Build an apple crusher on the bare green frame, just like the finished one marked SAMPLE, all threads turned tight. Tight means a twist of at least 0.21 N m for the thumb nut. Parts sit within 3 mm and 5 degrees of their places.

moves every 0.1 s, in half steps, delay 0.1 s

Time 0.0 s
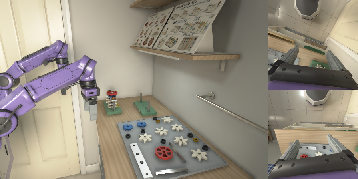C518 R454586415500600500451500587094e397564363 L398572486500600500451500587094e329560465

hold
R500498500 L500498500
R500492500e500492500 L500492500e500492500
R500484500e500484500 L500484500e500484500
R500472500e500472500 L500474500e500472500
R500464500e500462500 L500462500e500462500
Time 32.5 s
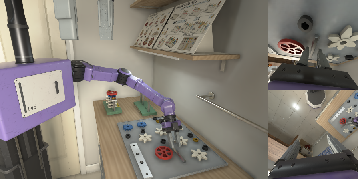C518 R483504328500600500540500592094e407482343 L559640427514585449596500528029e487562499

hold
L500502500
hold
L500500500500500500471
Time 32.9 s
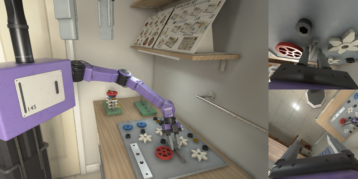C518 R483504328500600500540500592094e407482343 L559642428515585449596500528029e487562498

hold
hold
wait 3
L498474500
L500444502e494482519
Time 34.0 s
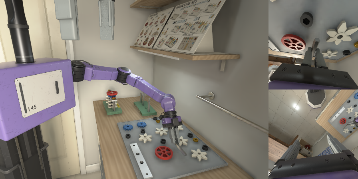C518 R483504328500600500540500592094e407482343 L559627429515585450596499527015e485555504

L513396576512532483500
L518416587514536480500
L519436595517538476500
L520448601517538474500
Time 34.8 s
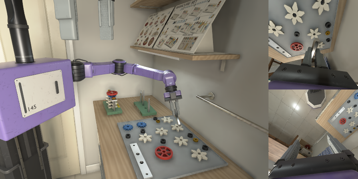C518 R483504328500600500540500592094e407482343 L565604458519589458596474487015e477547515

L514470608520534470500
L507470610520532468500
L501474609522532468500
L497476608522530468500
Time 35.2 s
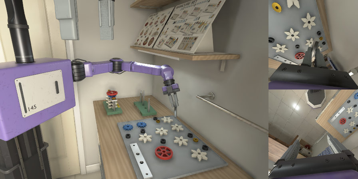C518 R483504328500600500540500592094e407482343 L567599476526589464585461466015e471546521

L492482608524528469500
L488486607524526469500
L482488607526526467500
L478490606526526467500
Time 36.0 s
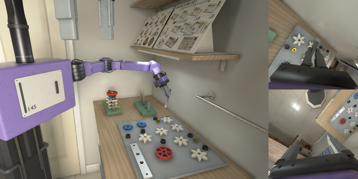C518 R483504328500600500540500592094e407482343 L562595511550584478552451430015e449548534

L463500594532520469500
L461502592532520469500
L459502590534520470500
L460502588533520472500
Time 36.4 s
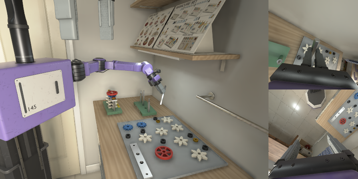C518 R483504328500600500540500592094e407482343 L556596526562577486535457417015e436548538

L460502586535520472500
L458504586535520472500
L456506583537518472500
L453512579537518472500
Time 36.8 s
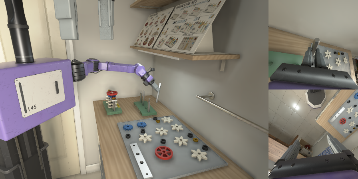C518 R483504328500600500540500592094e407482343 L549597541572569493519471406015e424551539

L444524570537518474500
L435538557537518476500
L425556536533516480500e419538485
L422570517526514485500e424538481
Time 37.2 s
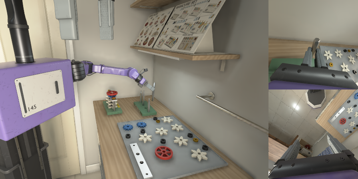C518 R483504328500600500540500592094e407482343 L540601552581558499506490401015e412556538

L431568502515508490500
L446554496
L468532494502502498500
hold
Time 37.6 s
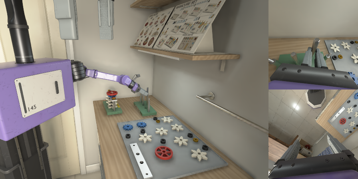C518 R483504328500600500540500592094e407482343 L529611553585553500501499400015e403561535

hold
hold
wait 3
L498496498
hold
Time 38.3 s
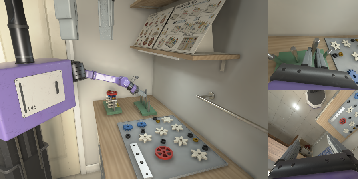C518 R483504328500600500540500592094e407482343 L528613553584554500501499400015e403561535

hold
hold
hold
L500502500500500498500
L500506500
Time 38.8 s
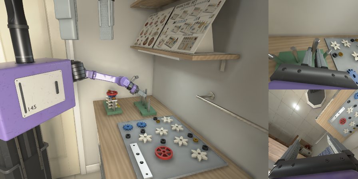C518 R483504328500600500540500592094e407482343 L528612552584554500501499400015e403561535

L500510500
L498512500
L498512500
L498512500
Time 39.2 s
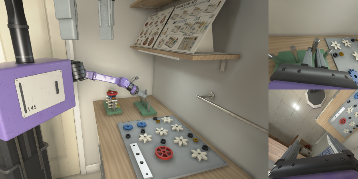C518 R483504328500600500540500592094e407482343 L528614553585553500501499400015e403562534

L500510500
L500512500
L500512498
L498512498
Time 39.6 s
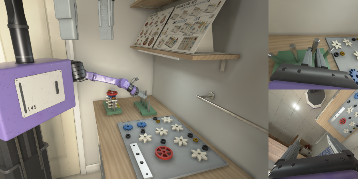C518 R483504328500600500540500592094e407482343 L528617553585553500500499400015e403564534

L498512498
L498512500
L500512500
L500510500
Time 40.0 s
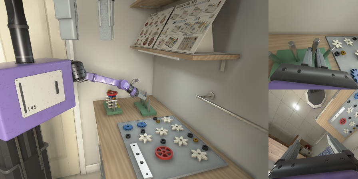C518 R483504328500600500540500592094e407482343 L528619553585553500501499400015e404565534

L500510500
L498510500
hold
L498504500
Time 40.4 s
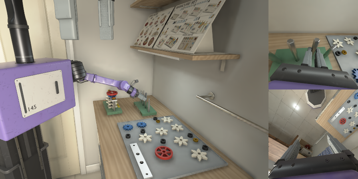C518 R483504328500600500540500592094e407482343 L528621553585553500501499400015e404566534

hold
hold
hold
L500500498502500500517
hold
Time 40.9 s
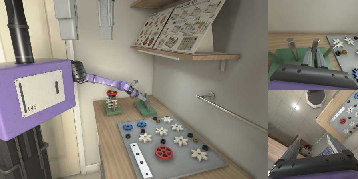C518 R483504328500600500540500592094e407482343 L528621553585553500501499400016e404566534

hold
hold
hold
hold
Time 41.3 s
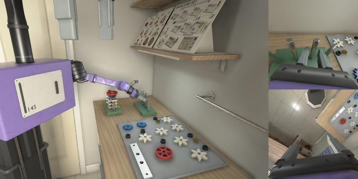C518 R483504328500600500540500592094e407482343 L528621552585553500501500400032e404566534

hold
L500474500
L500444500
L500408500
L499390494e483444506
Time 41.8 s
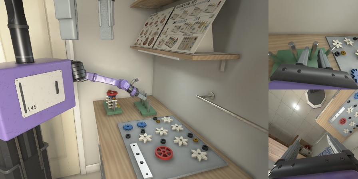C518 R483504328500600500540500592094e407482343 L528614553585553500501500400032e403562534

L499400478500502502500
L497426455502506504500
L495472423501512508500
L492508396503518510500
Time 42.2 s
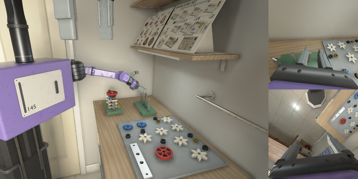C518 R483504328500600500540500592094e407482343 L528601547584555499498500400032e401554535

L490536376502522514500
L489546366504524515504
L488550364504524517500
L488552364504524517507
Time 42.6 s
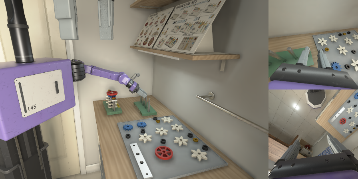C518 R483504328500600500540500592094e407482343 L526607526578561490486502401036e402551536

L486552363502524516500
L488550364502526516500
L485552365502526516500
L487552366504526517500
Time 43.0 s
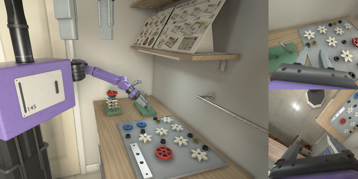C518 R483504328500600500540500592094e407482343 L524616504570569480472501404039e409552537

L485554367504524517500
L487556370504524515500
L488558378503520512500
L489558388503516510500e593508499
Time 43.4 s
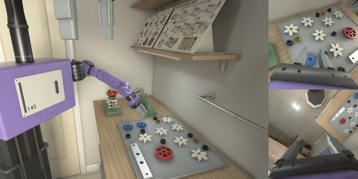C518 R483504328500600500540500592094e407482343 L522625483561575473459501409039e422554539

L490548410
L491536435
L494522461
hold
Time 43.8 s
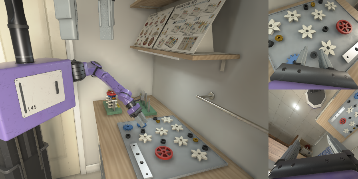C518 R483504328500600500540500592094e407482343 L521632470558577472456500410039e433555538

hold
L500500500
hold
hold
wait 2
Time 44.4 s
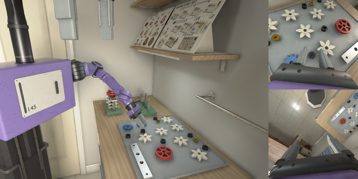C518 R483504328500600500540500592094e407482343 L521632470558577472456500410039e433555538

L500500500
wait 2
L500520500
L498540500
L498552500
L498546498
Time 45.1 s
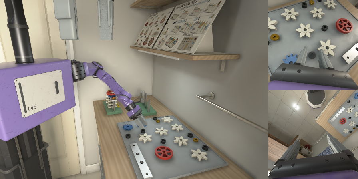C518 R483504328500600500540500592094e407482343 L521636470558577472456500410039e436556537

L498532500
L498518500
L500508500
hold
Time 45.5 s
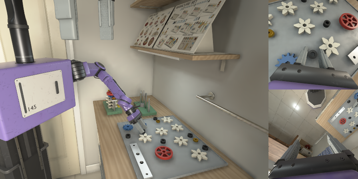C518 R483504328500600500540500592094e407482343 L521641470558577472456500410039e438557537

hold
L500500500500500500461
hold
hold
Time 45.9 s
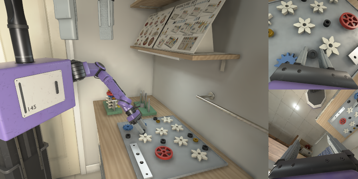C518 R483504328500600500540500592094e407482343 L521642470558577472456500410029e438557537

hold
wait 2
L500472500
L502444504
L516416522500496500500
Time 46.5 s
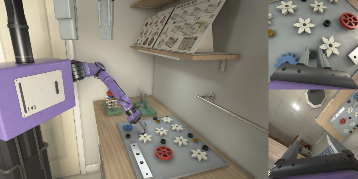C518 R483504328500600500540500592094e407482343 L521640470558577472456500410029e436556537

L531408546500490500500
L552414574500476500500
L565426596500466500500
L572438611500456500500
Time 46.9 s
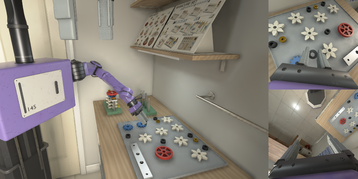C518 R483504328500600500540500592094e407482343 L526626477560577476462500407029e430555538

L569440619500454500500
L556440625500452500500
L539438629500452500500
L519438633502452500500
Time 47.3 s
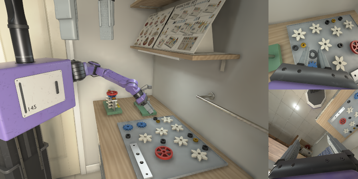C518 R483504328500600500540500592094e407482343 L537616497563577491487499401029e428555538

L500438635502452498500
L482440637502450500500
L468444635500450500500
L462452637500452500500e452492498
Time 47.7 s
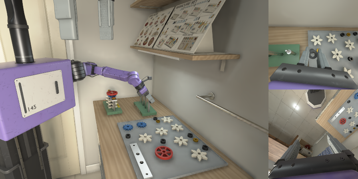C518 R483504328500600500540500592094e407482343 L537606519564577509514500401029e421556538

L462462639502454500500e460494497
L472480638502460500500e470494499
L483496629502468500500
L494510606
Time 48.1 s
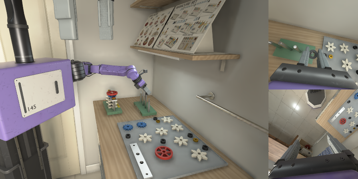C518 R483504328500600500540500592094e407482343 L531600541559577524538500408029e415555538

L501514577
L503512545
hold
hold
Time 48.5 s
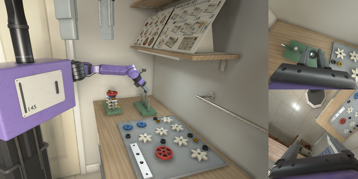C518 R483504328500600500540500592094e407482343 L531602553558577528543500410029e415556538

hold
hold
L500500500
L500502500
L500504500
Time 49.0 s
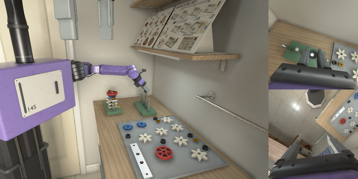C518 R483504328500600500540500592094e407482343 L531602554558577528543500410029e415556538

L498508500
L498510500
L498512500
L500512500
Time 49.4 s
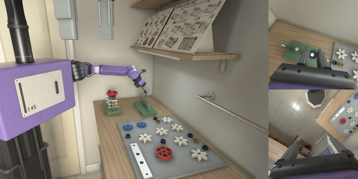C518 R483504328500600500540500592094e407482343 L531603554558577528543500410029e415556538

L500510500
L500510500
L500508500
hold
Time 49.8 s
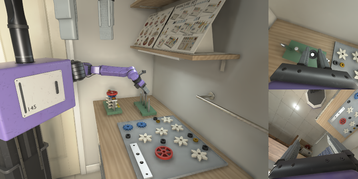C518 R483504328500600500540500592094e407482343 L531605554558577528543500410029e415557538

hold
hold
L500526500
L500556500
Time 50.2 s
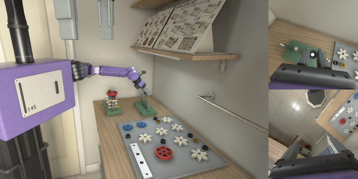C518 R483504328500600500540500592094e407482343 L531606554558577528543500410029e416557538

L500588500
L500606500
L500614498
L498614500
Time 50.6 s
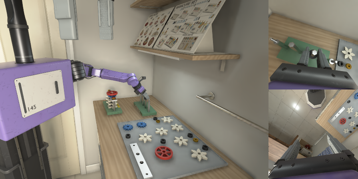C518 R483504328500600500540500592094e407482343 L531622554558577528543500410029e418560538

L498596498
L498574500
L498546498
L498524500500500500510
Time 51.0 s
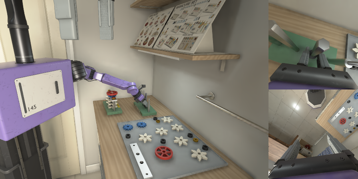C518 R483504328500600500540500592094e407482343 L531636554558577528543500410029e421564537

hold
hold
hold
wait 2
L483478492
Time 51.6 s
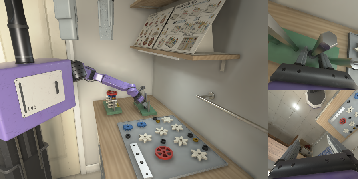C518 R483504328500600500540500592094e407482343 L531637554558577528543500410039e421564537

L466454482
L441424471
L428404463
L426390457500502500500
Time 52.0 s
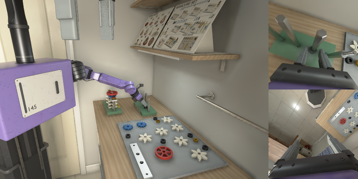C518 R483504328500600500540500592094e407482343 L524627550558577528543500410039e411561536

L437386452500504500500
L478390443
L522398432500506500507
L565416423500506500500
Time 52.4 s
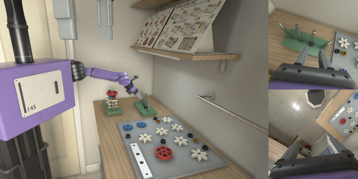C518 R482504328500600500540500592094e407482343 L517609542559576527542500409043e403556535

L590436416498508502509e596478523
L603472413e619482520
L605508413500506500506e630486511
L600546417500506500500e631490501
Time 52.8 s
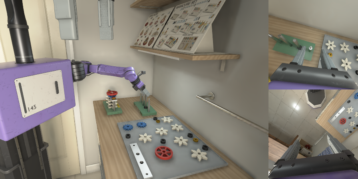C518 R483504328500600500540500592094e407482343 L533602528559577524538500408058e420553539

L594572422500508498500
L587590428
L581600431500506498500
L574604436500506500500
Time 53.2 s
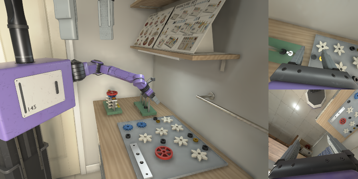C518 R483504328500600500540500592094e407482343 L548615516560577523535500406058e441552537

L567600443500506500500
L554586454
L538566466
L520540480
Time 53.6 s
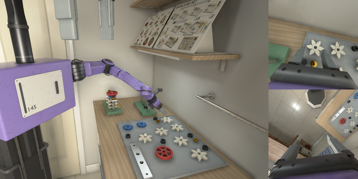C518 R483504328500600500540500592094e407482343 L558630507560577521533500406058e458550530

hold
hold
hold
L500500502
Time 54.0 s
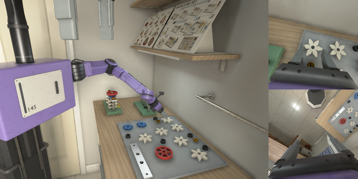C518 R483504328500600500540500592094e407482343 L559632506561577521533500406058e461550529

hold
L500510500
L498530498
L498544498
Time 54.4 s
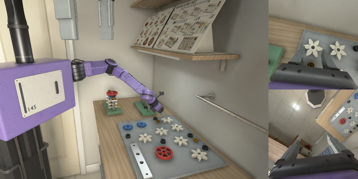C518 R483504328500600500540500592094e407482343 L559634506561577521533500406058e461550528

L498548498
L500538498
L498526498
L500512498
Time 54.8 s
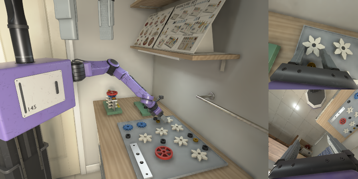C518 R483504328500600500540500592094e407482343 L559641506561577521533500406058e465550526

hold
hold
hold
L500500500500500500460
L500500500500500500460
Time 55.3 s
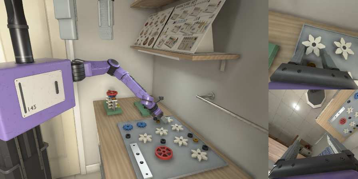C518 R483504328500600500540500592094e407482343 L559642506561577521533500406057e465550526

L500500500500500500460
L500500500500500500490
L498500500500500500490
L498500500500500500490
hold
L500500500
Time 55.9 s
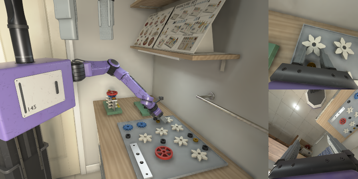C518 R483504328500600500540500592094e407482343 L559642506561577521533500406046e465550526

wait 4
L500472500
L498442502
L492406513
L481384528
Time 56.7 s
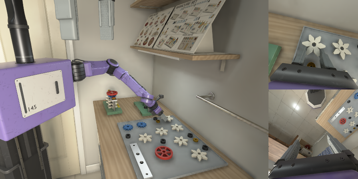C518 R483504328500600500540500592094e407482343 L559634506561577521533500406046e461550528

L468378547500502500500
L459378560500504500500
L453384571500504500500e393514536
L451386575500504500500
